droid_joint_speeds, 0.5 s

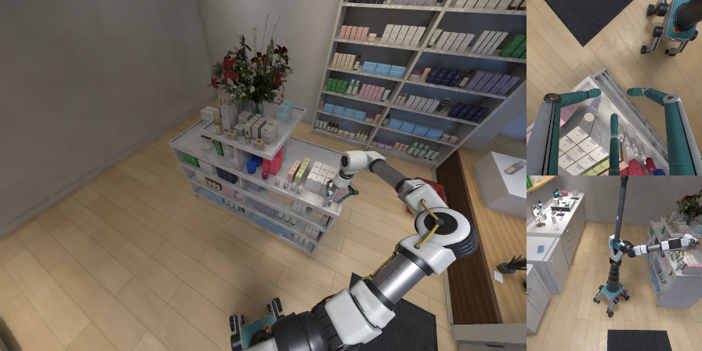R joints -14 128 -6 82 -49 74 104, 480 -534 1058, -1 1 -100, 42 91 0, 58, tips 0 -36 200, 31 18 200, -30 18 199. Torso joints 331. Base. Head -17 49. Camera 94 -35 1854, 63 -19 -75, -30 -95 -1

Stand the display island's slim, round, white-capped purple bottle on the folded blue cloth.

[-0.60, 0.10, 0.22, -0.71, 0.29, 0.11, -0.27, 0.67, 0.000, 0.000, 0.000, 0.000, 0.000, 0.000, 0.000, 0.000, 0.000, 0.000, 0.000, 0.000, 0.000, 0.00, 0.00]
